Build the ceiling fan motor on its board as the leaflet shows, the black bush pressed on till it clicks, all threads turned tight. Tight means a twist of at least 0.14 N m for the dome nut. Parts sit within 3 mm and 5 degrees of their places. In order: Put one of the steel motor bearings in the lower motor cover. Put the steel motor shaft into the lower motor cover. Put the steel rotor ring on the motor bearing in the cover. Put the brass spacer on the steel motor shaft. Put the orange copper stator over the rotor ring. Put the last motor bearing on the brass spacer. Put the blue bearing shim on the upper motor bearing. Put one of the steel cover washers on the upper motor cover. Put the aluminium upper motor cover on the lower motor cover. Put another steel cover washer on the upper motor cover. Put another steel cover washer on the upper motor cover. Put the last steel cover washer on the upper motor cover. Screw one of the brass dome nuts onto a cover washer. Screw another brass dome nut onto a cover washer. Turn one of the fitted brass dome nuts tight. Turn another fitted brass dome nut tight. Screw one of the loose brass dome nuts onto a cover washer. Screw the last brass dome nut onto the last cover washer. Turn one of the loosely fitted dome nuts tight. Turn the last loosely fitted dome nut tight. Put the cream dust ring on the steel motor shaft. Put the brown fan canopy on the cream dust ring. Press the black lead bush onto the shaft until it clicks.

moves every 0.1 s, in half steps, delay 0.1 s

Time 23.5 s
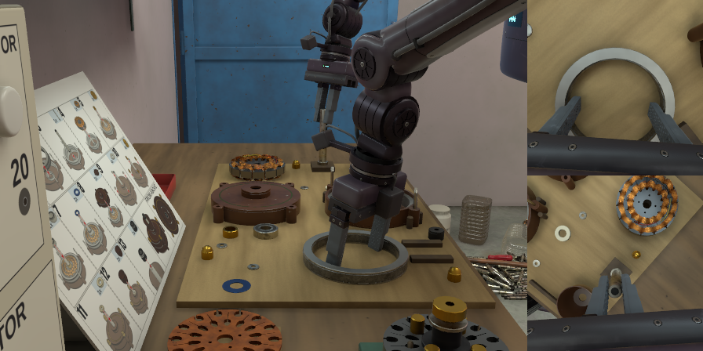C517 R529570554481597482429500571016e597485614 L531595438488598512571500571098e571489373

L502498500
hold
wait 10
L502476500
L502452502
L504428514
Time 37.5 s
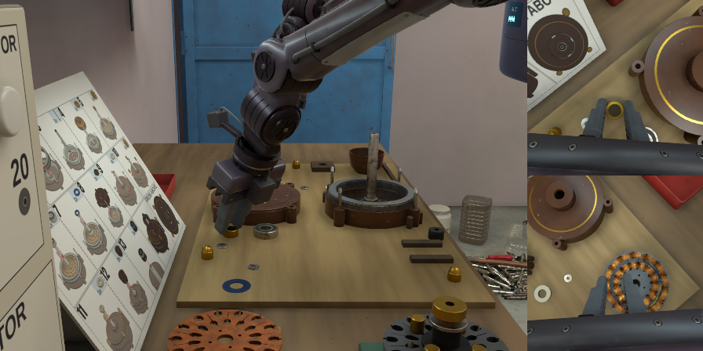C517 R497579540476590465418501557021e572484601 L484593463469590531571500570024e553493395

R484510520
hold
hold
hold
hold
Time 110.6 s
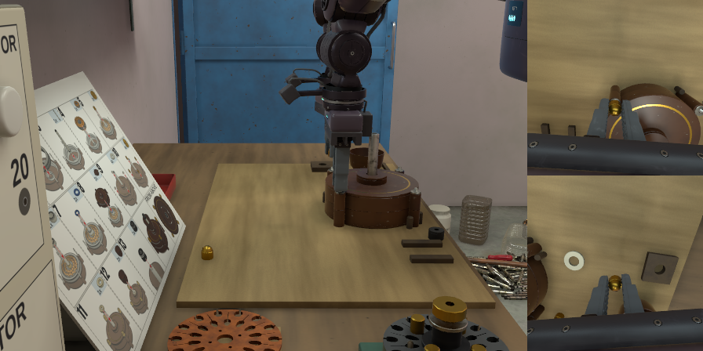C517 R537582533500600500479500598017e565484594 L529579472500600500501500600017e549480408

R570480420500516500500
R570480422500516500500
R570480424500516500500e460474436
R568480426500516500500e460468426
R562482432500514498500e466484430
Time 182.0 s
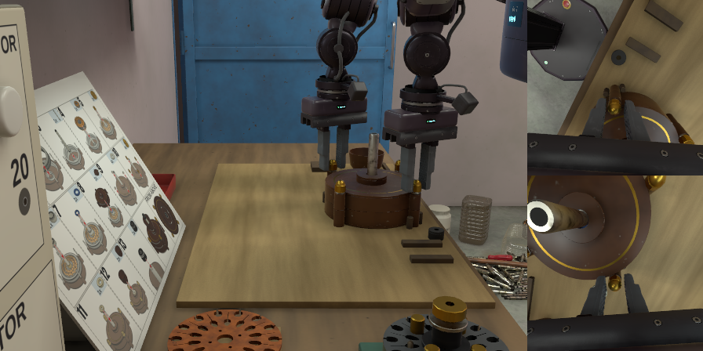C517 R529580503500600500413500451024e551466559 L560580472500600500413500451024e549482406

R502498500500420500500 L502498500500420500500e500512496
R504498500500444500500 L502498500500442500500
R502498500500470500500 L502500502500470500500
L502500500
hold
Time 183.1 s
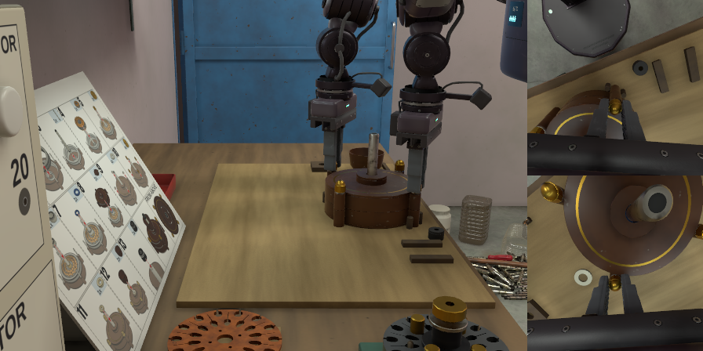C517 R529580503500600500445500417016e552463557 L560580472500600500445500417017e549485405

R502500500500592500500 L502500500500590500500
R502500500500600500500 L502500500500600500500
R502500500500600500500 L502500500500602500500e500482506
R502500500500600500500 L502500500500600500500
R502500500500602500500 L502500498500600500500
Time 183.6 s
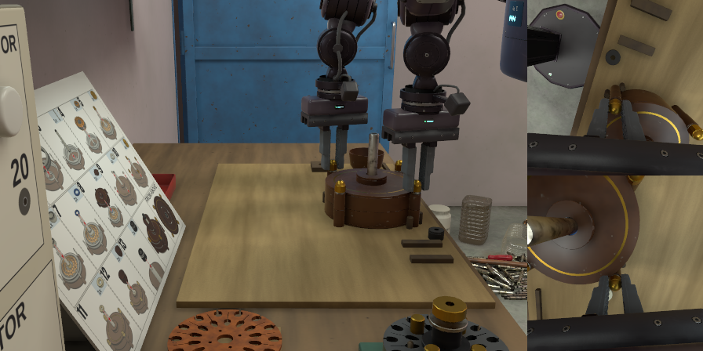C517 R529580503500600500400500495016e550471563 L560580472500600500400500495017e549480407

R502500500500602500500 L500500498500602500500e502480506
R502500500500600500500 L500500498500602500500
R502500500500600500500e498520510 L500500500500600502500
R502500500500602500500 L500500500500600502500
R502500500500602500500 L500500500500602500500e502480510
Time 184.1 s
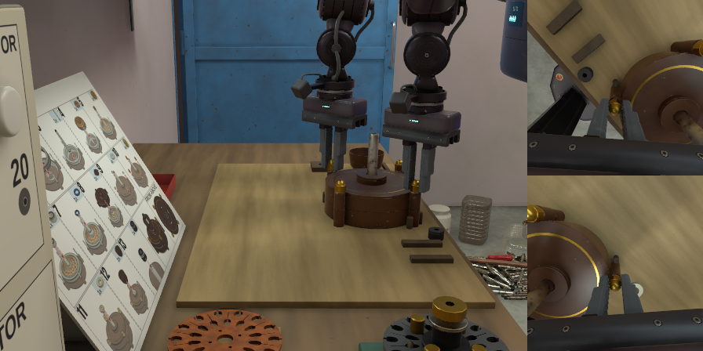C517 R529580503500600500440500580016e549478566 L560580472500600500440500580017e550475409

R502500500500600500500 L500500500500602500500
R502500500500600500500 L500500500500600500500e504474512
R502500500500602500500 L500500500500600502500
R502500498500602500500e498502494 L500500500500602502500
R502500498500600500500 L500500500500602500500
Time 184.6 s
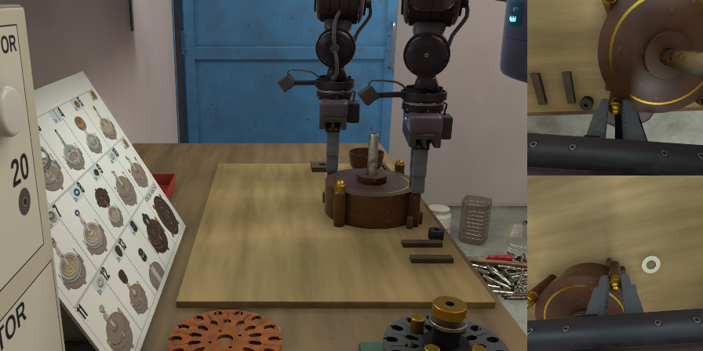C517 R529580503500600500524500597016e549483568 L560580472500600500523500597017e550470412

R502500498500600500500e498508496 L500500502500600500500
R502500498500602500500e498498492 L500500502500600500500
R502500498500602500500 L500500502502602500500
R502500498500600500500e498496492 L500500502502602500500
R502500498500600500500 L500500502500602500500
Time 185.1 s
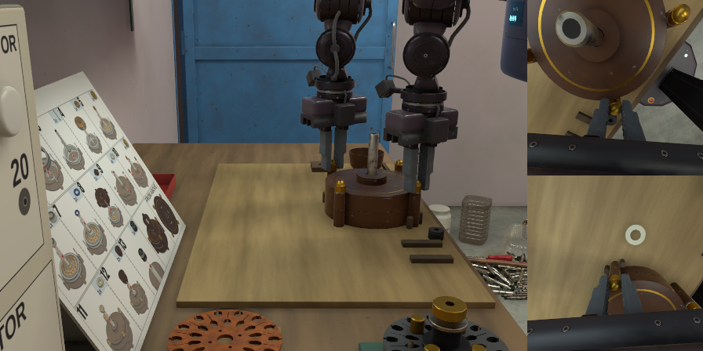C517 R529580503500600500597500525016e549482568 L560580472500600500597500525017e552463416

R502500498500600500500e500504498 L500500502500602500500e508476520
R502500498500602500500e500494498 L500498502500600500500
R502500498500602500500 L500498502502600500500
R502500498500602500500e500502502 L502498502502602500500
R502500498500598500510e500494500 L502498502500598500510
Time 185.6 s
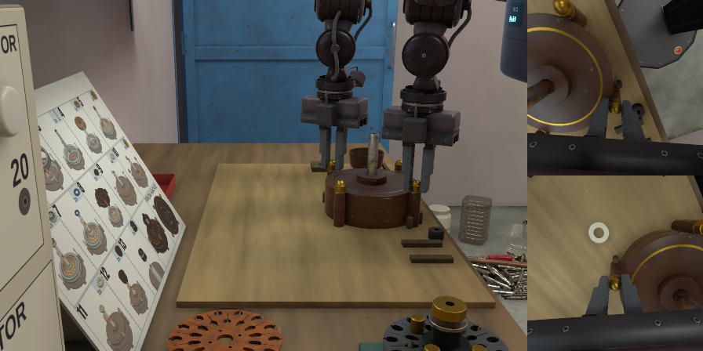C517 R529580503500600500575500434016e549483568 L560580472500600500575500434017e555457421

R502498498500578500508 L502498502500580500507
R502498498500552500500 L502498502500554500500
R502500500500508500500 L502498502500508500500
R502500500500466500500 L502500500500464500500e496506496
R502498500500430500500 L502500498500430500500
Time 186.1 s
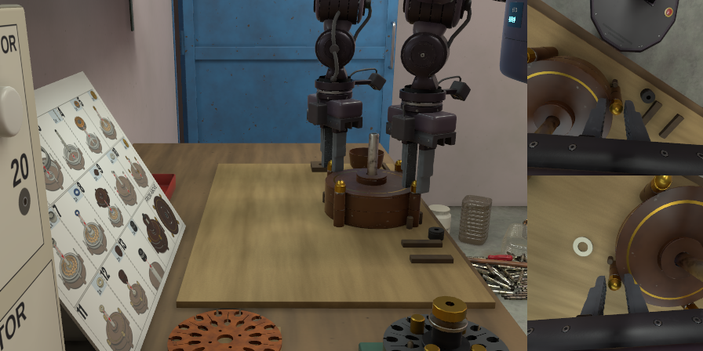C517 R529580503501600500554500416024e549483568 L560580472500600500554500416024e555455423

R502498500500408502500e500476488 L502498498500408502500
R502498500500400500500 L502500498500400502500
R502498500500398500500 L504500500500398500500
R502500500500400500500e502474490 L502500500500398500500
R502498500500400500500 L502498500500398500500e494520482
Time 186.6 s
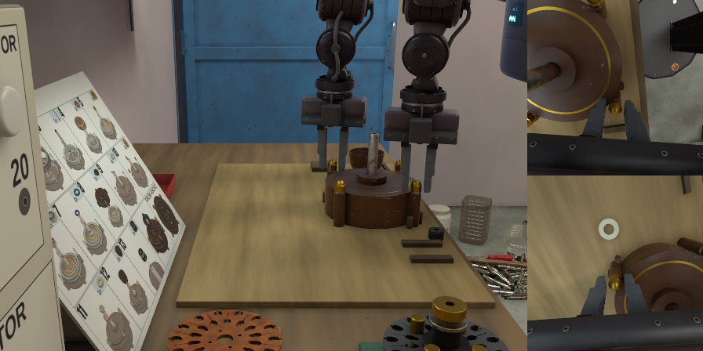C517 R529580503500600500600500493024e549476565 L560580472500600500600500494024e553461418

R502498500500398500500 L502498500500400500500
R502498498500398500500 L502500500500400502500
R502500500500398500500e502476484 L502500500500398502500e494522486
R502500500500400500500 L502498500500398500500
R502498500500400500500 L502498500500398500500
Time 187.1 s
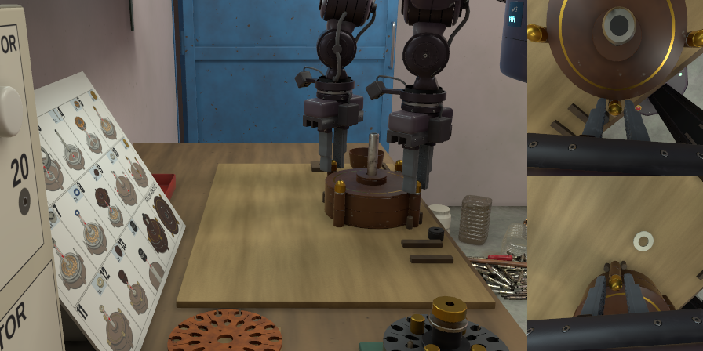C517 R529580503500600501561499579024e550469561 L560580472500600500561500580024e551467413

R502498500498400500500 L502500500500400500500e496522488
R502498500498398500500e502490494 L502500500500400500500
R502498500500398500500e500496496 L502500500500400500500
R502500500500400500500e498504498 L502500500500398500500
R502500500500400500500 L502498500500398502500
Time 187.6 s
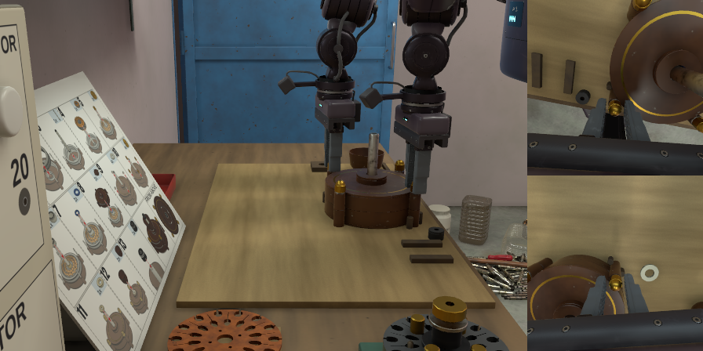C517 R529580503500600500469500595024e551467559 L560580472500600500468500595024e550473410

R502498500500398500500e498502500 L504498500498400500500
R502498500500398502500 L504500500500400500500
R502498502498400500500e500504502 L502500500500398500500
R502498500500398500500e500504502 L502498500500398500500e498516494
R502498500500398500500e498504500 L502500502500398500500
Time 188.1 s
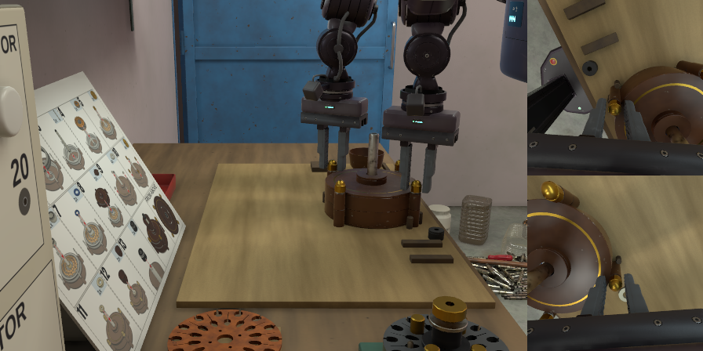C517 R529580503500600500404500527024e551466559 L560580472500600500404500527024e549478407

R502498500500398500500e498506500 L502500502500398500500
R502500500500400500500e498504500 L504500500500400500500
R502500500500400500500e498504498 L502498500500400500500
R502500500500400500500e498500496 L502498500500400500500
R502498500500402500483 L502500500500402500484
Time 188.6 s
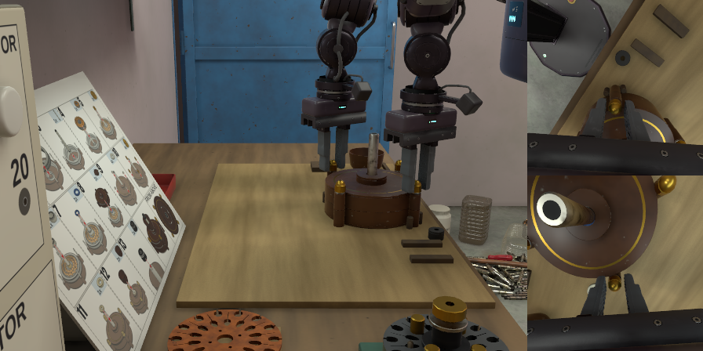C517 R529580503500600500418500443024e551466560 L560580472500600500418500443024e549482406

R502498500500420500500 L502500500500420500500
R502498500500444500500 L502500500500444500500
R504498500500470500500 L502498500500470500500
hold
hold
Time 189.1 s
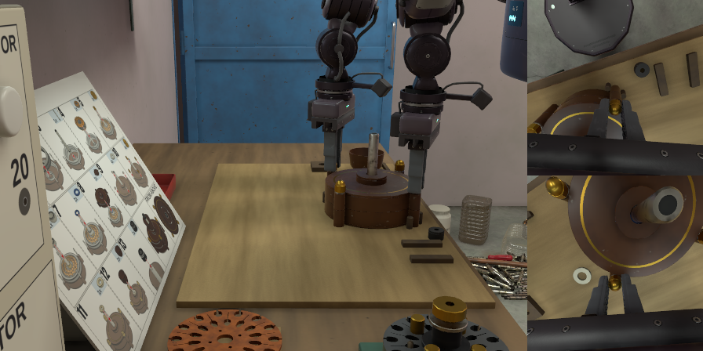C517 R529580503500600500460500408016e552463557 L560580472500600500460500408016e549486404

hold
hold
R502498500500518500500 L502498500500518500500
R502498500500540500500 L502498500500540500500
R502498500500562500500 L502498500500562500500e500484504
R502498500500580500500 L502498500500580500500
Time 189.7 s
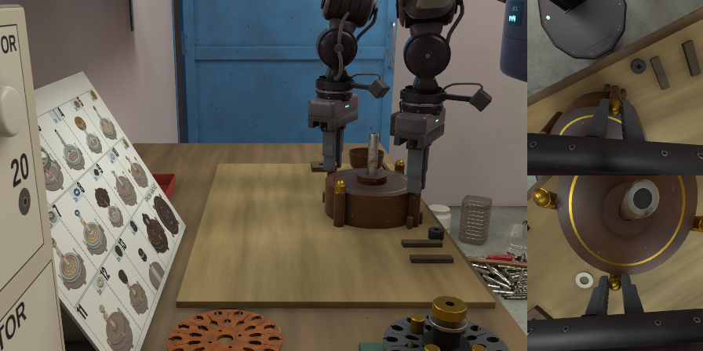C517 R529580503500600500442500419016e551464558 L560580472500600500442500419016e549486405

R502498500500586500500 L502498500500586500500
R502498500500586500500 L502498500500586500500e500482506
R502498498500588500500 L502498500500588500500
R502498498500588500500 L502498500500588500500
R502498500500586500500 L500498500500588500500
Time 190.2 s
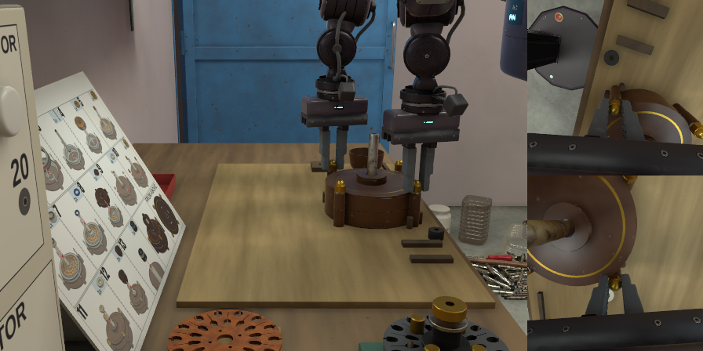C517 R529580503500600500400500497016e550472563 L560580472501600500400501496016e549480407

R502498500500586500500 L500498500500588502500e502480508
R502498500500588500500 L500498498500588502500
R502498500500588500500e498518506 L500498500500588500500
R502498500500588500500 L500498500500588500500
R502500498500588500500 L500498500500588502500e502480508
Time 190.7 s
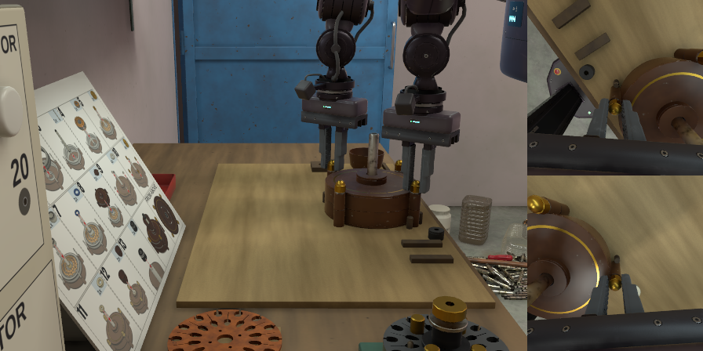C517 R529580503500600500431500572016e549478566 L560580472501600500431501572017e549476409

R502500500500588500500 L502498502502588502500
R504500500500588500500 L502498502500590500500
R504500500500588500500 L502498500500588500500e504480510
R504500500500588500500e498514498 L502498500500588500500
R502500500500588500500e498496492 L504498500500588500500
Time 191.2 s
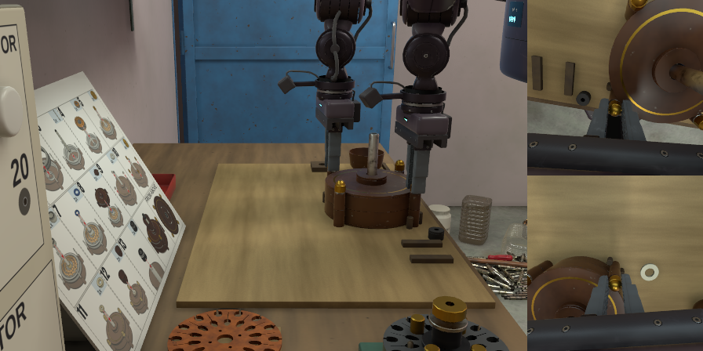C517 R529580503500600500500500600017e549483568 L560580472500600500499500600017e550471411

R502498498500588500500 L502498500500588500500
R502498498500588500500e498504496 L502498500500588500500
R502498498500588500500e500492496 L502498500500588500500
R502498498500588500500 L502498500500588500500
R502498498500586500510e500506502 L502498500500584500510
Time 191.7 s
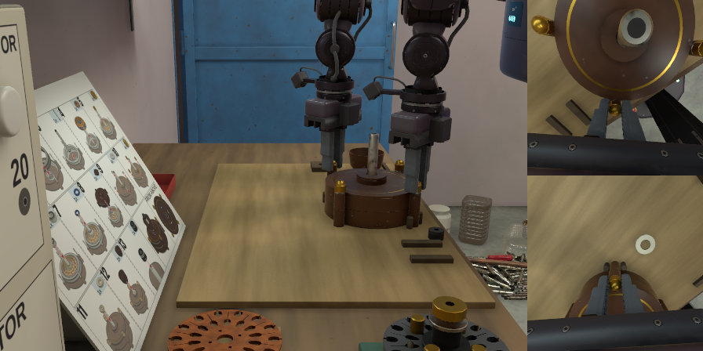C517 R529580503500600500580500560016e549483568 L560580472500600500580500561017e551465414

R502498500500570500510 L502498498500570500509
R502498500500550500500 L502498498500550500500e502486508
R502500500500526500500 L502498498500528500500
hold
L502500500
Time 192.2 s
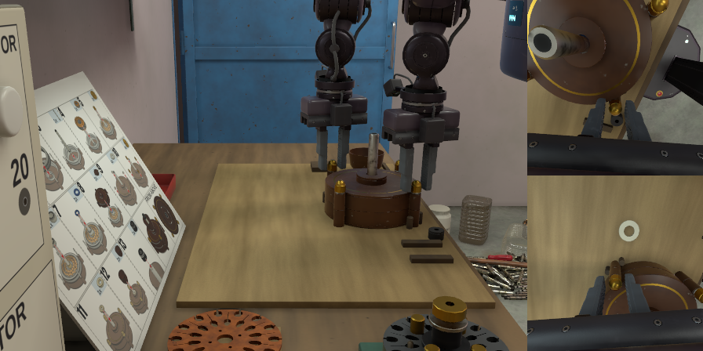C517 R529580503500600500597500525026e549484568 L560580472500600500597500525026e552463416

hold
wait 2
R502478500e502474492 L502478498
R502462504502494502522e506454494 L498458494500496500512
R506466516504470504500e510458504 L490464476500484500500
R508478528504444506500e514466514 L478478458500472500500
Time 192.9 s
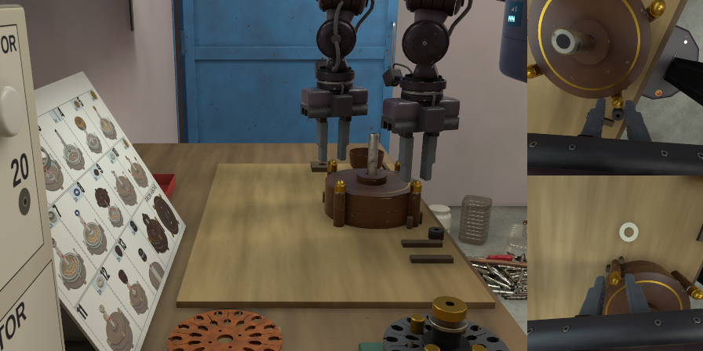C517 R529575504499600501595500530026e550479568 L559575471500600500596500528026e554460414

R506490536506430506500 L470488450500466500500
R506496540508426506500 L468494448500464500500
R506500540508424508500 L468496446500464500500
R508500538506424508500 L470496446500464500500e520524440
R508506532504426508500 L470496448498464500500e518528444
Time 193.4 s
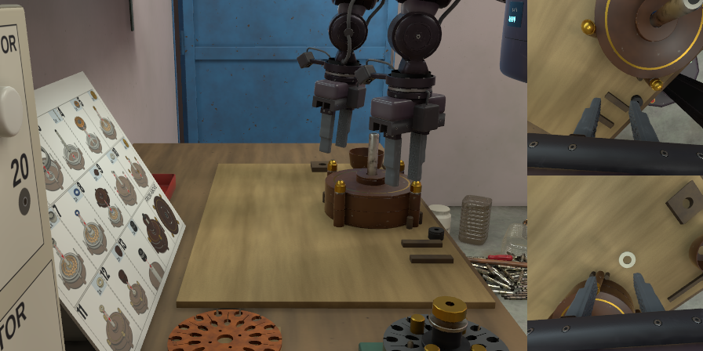C517 R531574514491600504554502584048e554471574 L550572457500600501582500558038e561459398

R504512526504424508500 L470496448498464500500e520530448
R502520518502424508500 L470496448500464500500e524532448
R502526508500424510500e512526534 L470496448500464500500e524522458
R502534500498424510500e512544540 L470496450498466500500e520514468
R500536498496426510500e514550540 L474494456498470502500e518518472
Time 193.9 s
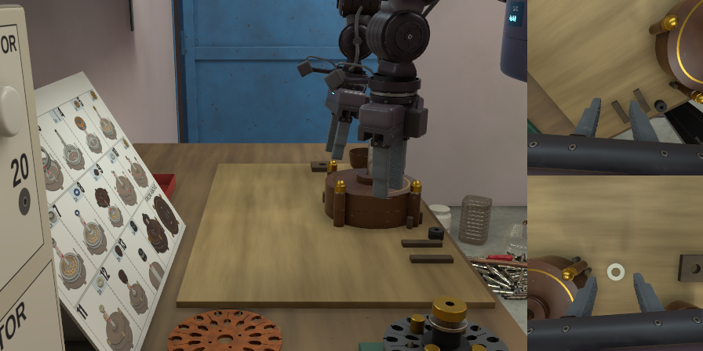C517 R531580519482598494477502597048e560475585 L541572441501600500554499584038e569468381

R502536498498430510500e514542534 L480496468500476502500e514520478
R502532496498436510500e514542530 L490498478500484500500e508518486
R502522498498452506500e512532524 L496498488e502508496
R502514500498468504500 Le496502504
R504506500498484502500
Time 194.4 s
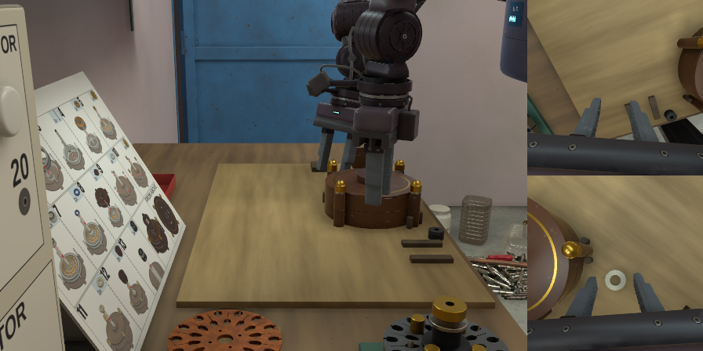C517 R531588518481597482431500573048e563484592 L537571435500600500543500590038e572471377

hold
hold
hold
R502516498
R502532498
R502530498
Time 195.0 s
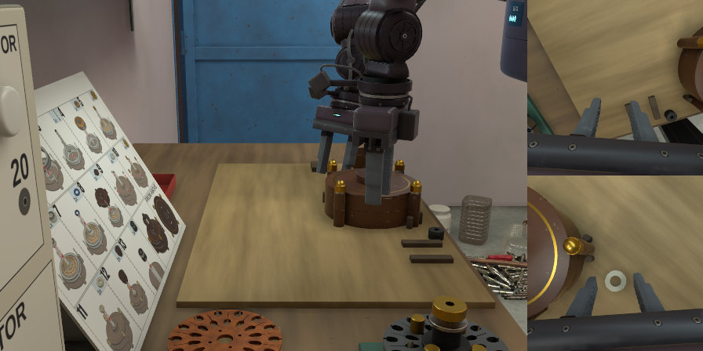C517 R532591518482597482430500571048e563486592 L537571435500600500543500590038e571471377

R502522500
hold
R502502500
hold
R502498500500500500477 L502498500
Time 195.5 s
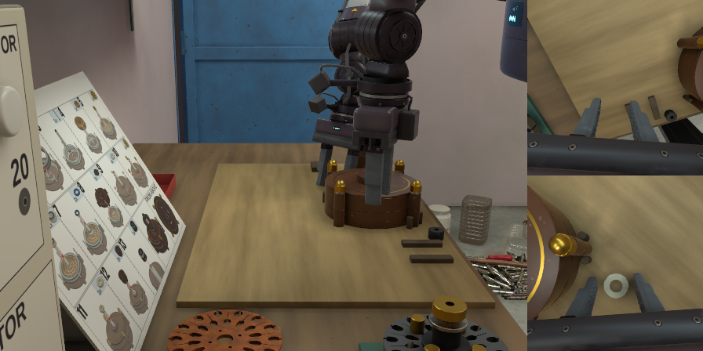C517 R531595518482597482430500571048e562487591 L537571435500600500543500590038e571471377

hold
hold
hold
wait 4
R502500502500500500492
hold
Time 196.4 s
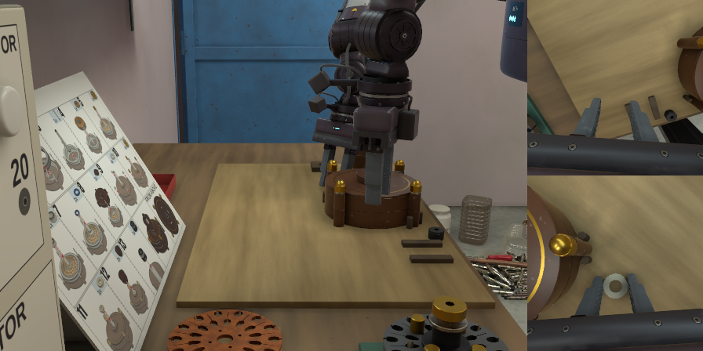C517 R531595518482597482430500571032e562487591 L537571435500600500543500590038e571471377

hold
hold
R502480500
R502458498
R506438490
R510422478
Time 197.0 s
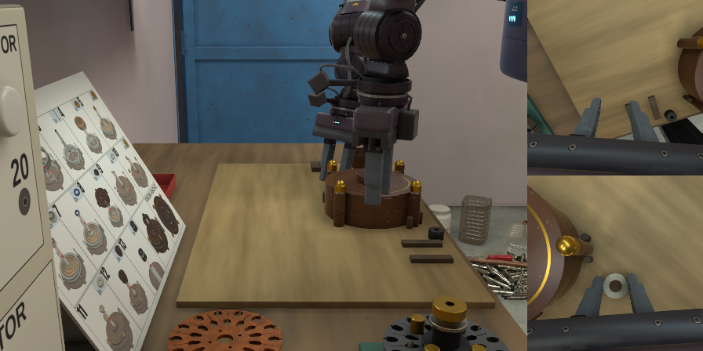C517 R532589518482597482430500571032e564484593 L537571435500600500543500590038e571471377

R514420464e492454478
R520424452
R522426444
R522428442
R522428442
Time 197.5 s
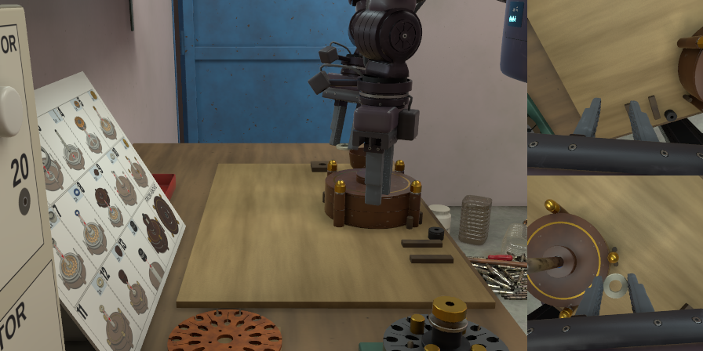C517 R535570507481597482430500571032e561474587 L537571435500600500543500590038e572471377

R524432442
R526454438
R526478436e476478436
R520496450
R512508468
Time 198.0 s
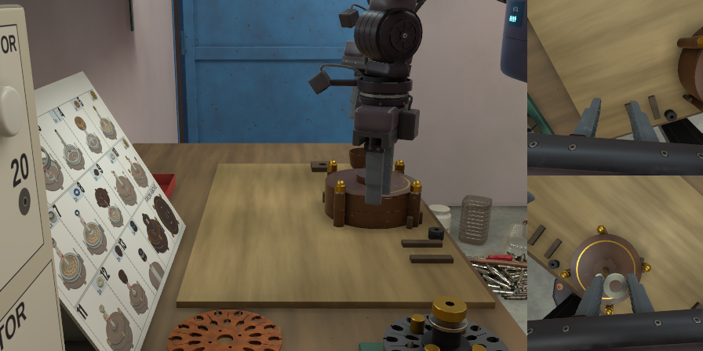C517 R542555490482597482430500571032e556465572 L537571435500600500543500590038e571471377

R508508486
hold
hold
hold
hold
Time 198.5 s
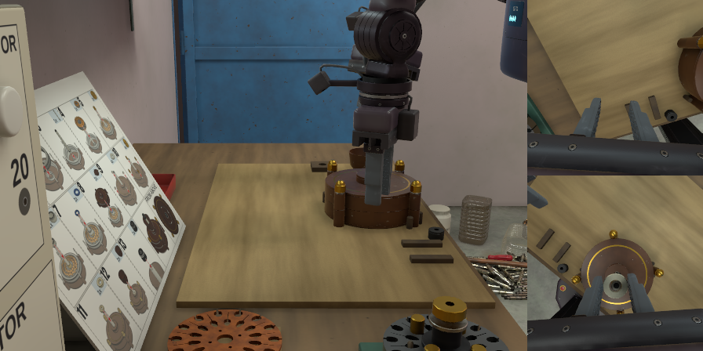C517 R543557486482597482430500571032e554465568 L537571435500600500543500590038e571471377

hold
R500500504
hold
hold
hold
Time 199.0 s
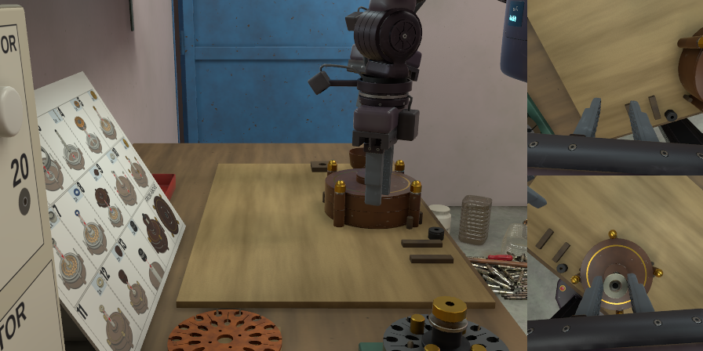C517 R543557486482597482430500571032e554465568 L537571435500600500543500590038e571471377

R504506504
R506514504
R506516504
R504516502
R504524502
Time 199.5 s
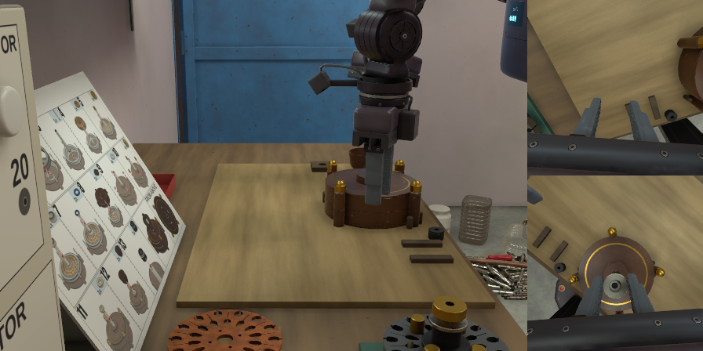C517 R543560486482597482430500571032e553467568 L537571435500600500543500590038e571471377

R502534502
R502544502
R500550502
R502548504
R502542504
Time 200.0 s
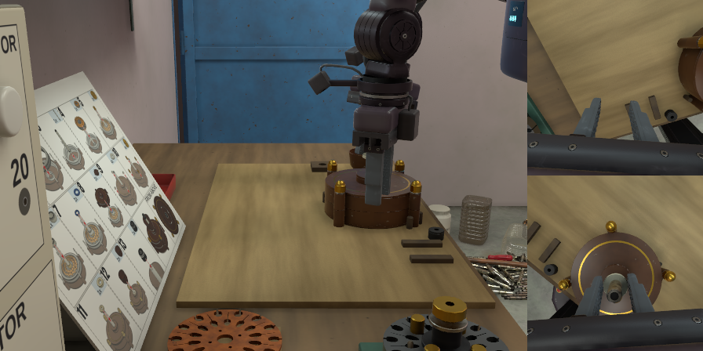C517 R544573486482597482430500571032e550474566 L537571435500600500543500590038e571471377

R502530504
R502516504
R500506504
hold
hold
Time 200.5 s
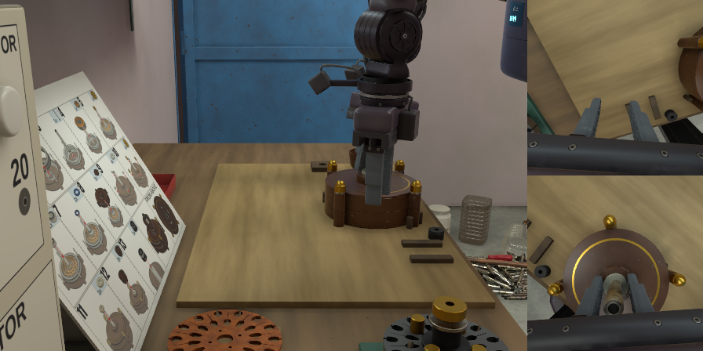C517 R543577486482597481430501571032e549477565 L537571435500600500543500590038e571471377

R502500502500500500510
hold
hold
hold
R502494502
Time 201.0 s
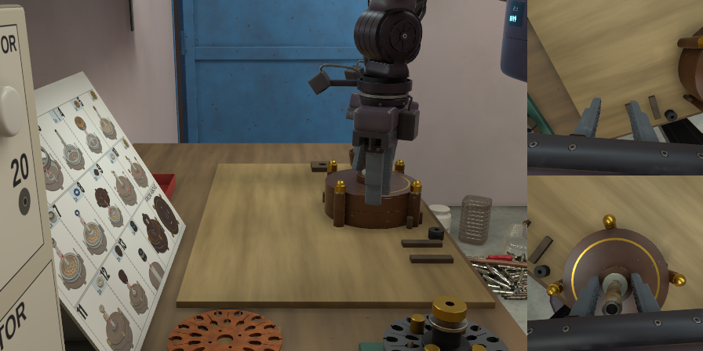C517 R543577487482597482430500571042e549477565 L537571435500600500543500590038e571471377

R502478502e506480500
R504464510500500500540e512470510
R508468538500500502540e520482542
R512480570500500502539e532492572
R514492588500500500500
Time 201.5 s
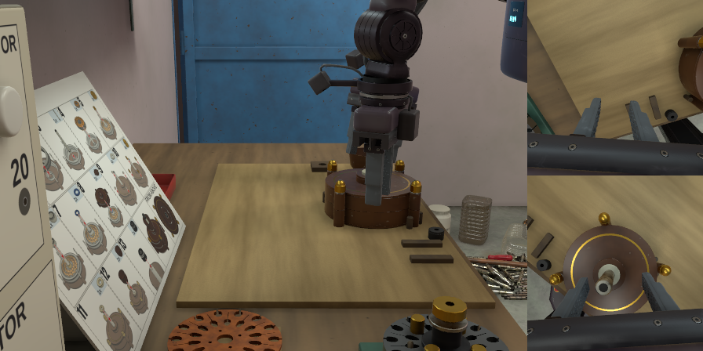C517 R545571495481596482430500571085e554472574 L537571435500600501543499590038e572471377

R514498594
R515502596
R515502594
R515506592
R514512592e594542581
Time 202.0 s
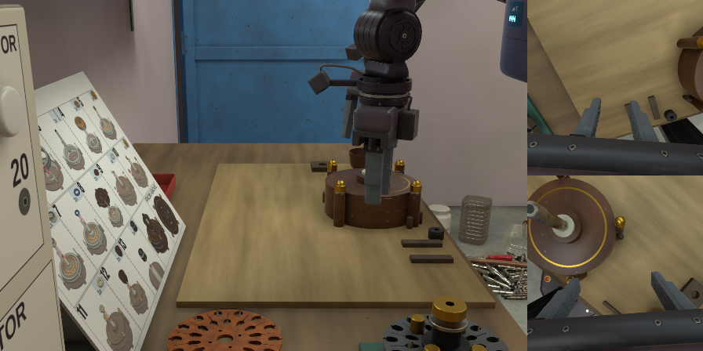C517 R548572521481596481430500571095e574477601 L537571435500600500543500590038e572471377

R514516592e604558575
R514520590e606560559
R514522586
R512520578
R508514556
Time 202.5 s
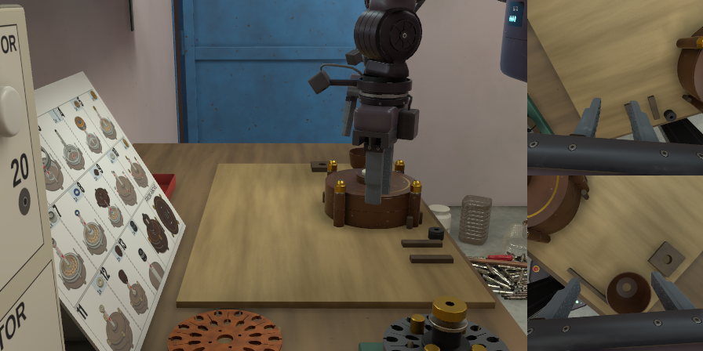C517 R551577545481596481430500571095e605491617 L537571436500600500543500590038e571471377

R506510534
R504504516
hold
hold
hold
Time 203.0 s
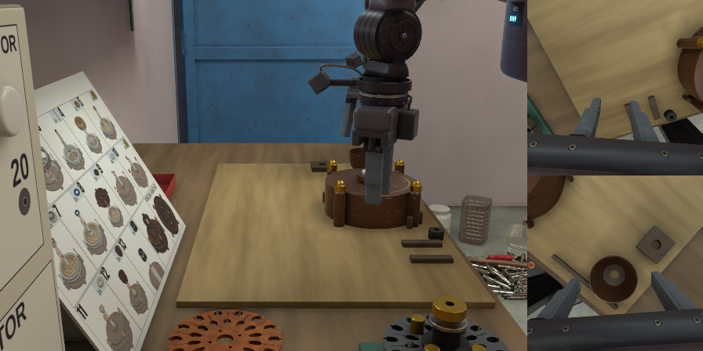C517 R552579550481597481430500571095e611493618 L537571435500600500543500590038e571471377

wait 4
R502498498
hold
hold
R502512498
R504526496
R504534496
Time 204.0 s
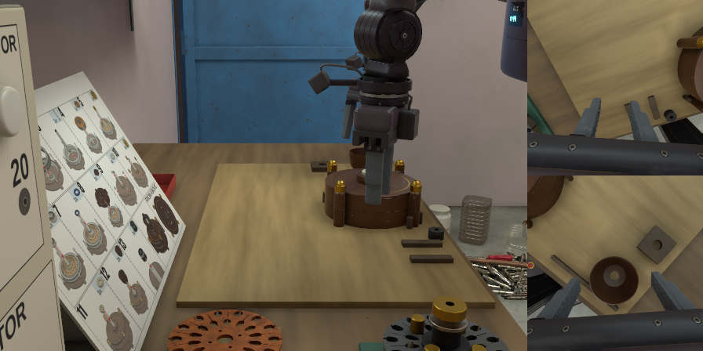C517 R552581549481597482430500571095e609493618 L537571435500600500543500590038e571471377

R504534496
R504528498
R504520500
R502510500
hold
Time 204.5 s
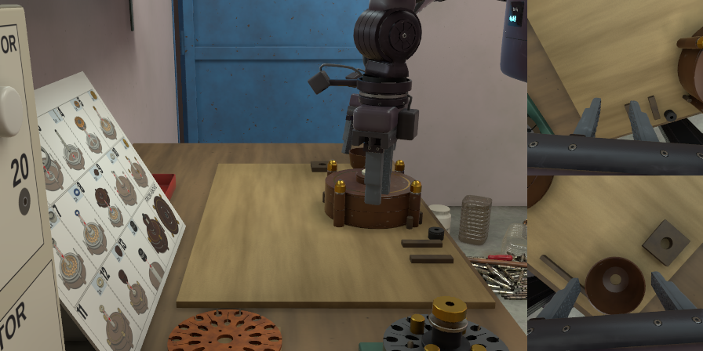C517 R552588549481597482430500571095e607494617 L537571435500600500543500590038e571471377

hold
R502498498500500500469
hold
hold
hold
hold
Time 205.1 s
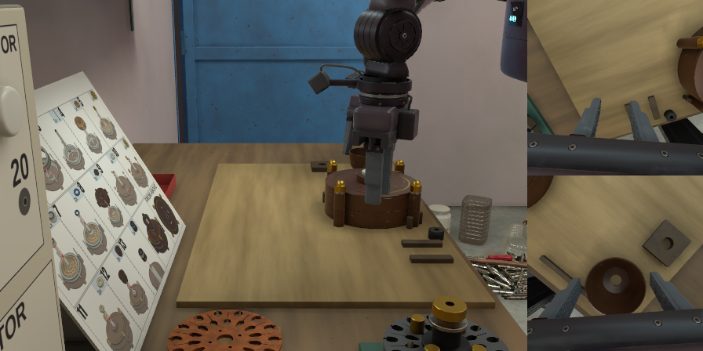C517 R552588549481597482430500571077e607494617 L537571435500600500543500590038e571471377

hold
hold
hold
R502476498
R502454490
R498442462
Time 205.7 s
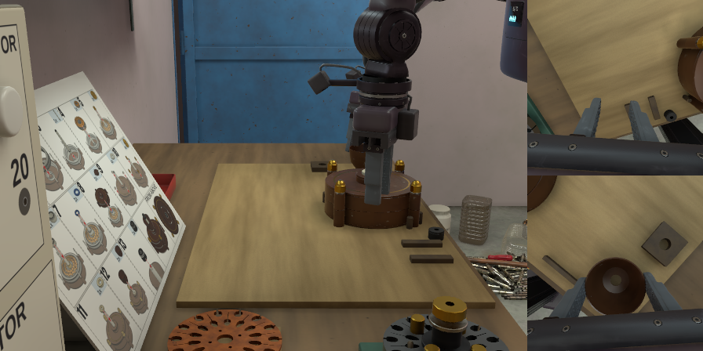C517 R552585548481596481430500571074e608494617 L537571435500600500543500590038e571471377

R492438434
R488438418
R488440410
R490440408
R490440410
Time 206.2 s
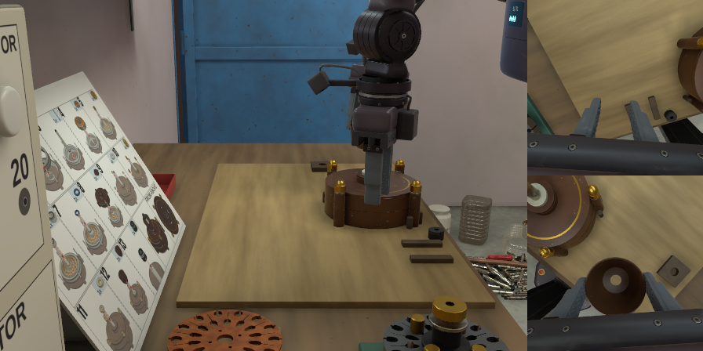C517 R549568529482597482430500571074e588486611 L537571435500600500543500590038e571471377

R490440412
R490440412e428446424
R490440412e438446418
R490444412e448454416
R490460412
